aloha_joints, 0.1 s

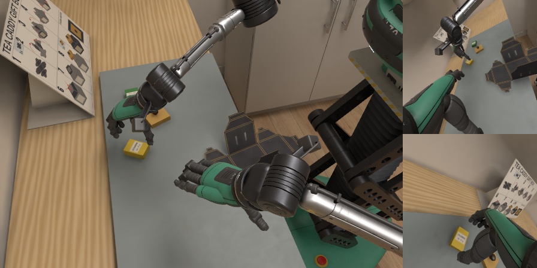R joints 64 14 -67 62 22 -81 78, 639 -107 84, -1 0 -100, 84 -54 -1, 76, tips 15 2 125, 21 92 125, 4 93 125, -12 92 122, -28 94 107. L joints 42 50 -37 105 75 -71 -22, 485 167 168, -1 1 -100, -53 85 1, 96, tips 19 37 108, 21 -130 106, 4 -130 108, -12 -131 105, -31 -125 84. Torso joints 313. Base. Camera 595 456 742, -14 -62 -77, -97 25 -2
[0.732, 0.868, -0.650, 1.835, 1.314, -1.244, -0.379, 1.00, 0.019, 0.037, 0.108, 0.021, -0.130, 0.106, 0.004, -0.130, 0.108, -0.012, -0.131, 0.105, -0.031, -0.125, 0.084, 1.115, 0.241, -1.167, 1.078, 0.383, -1.406, 1.367, 0.79, 0.015, 0.002, 0.125, 0.021, 0.092, 0.125, 0.004, 0.093, 0.125, -0.012, 0.092, 0.122, -0.028, 0.094, 0.107, 0.313, 0.000, 0.000, 0.000]

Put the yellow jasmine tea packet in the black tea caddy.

[0.732, 0.869, -0.650, 1.835, 1.314, -1.244, -0.378, 1.00, 0.015, 0.037, 0.107, 0.021, -0.130, 0.106, 0.004, -0.131, 0.108, -0.013, -0.131, 0.104, -0.031, -0.125, 0.084, 1.114, 0.237, -1.168, 1.070, 0.381, -1.401, 1.368, 0.78, 0.015, 0.002, 0.125, 0.021, 0.092, 0.126, 0.004, 0.093, 0.125, -0.012, 0.092, 0.122, -0.028, 0.095, 0.108, 0.313, 0.000, 0.000, 0.000]
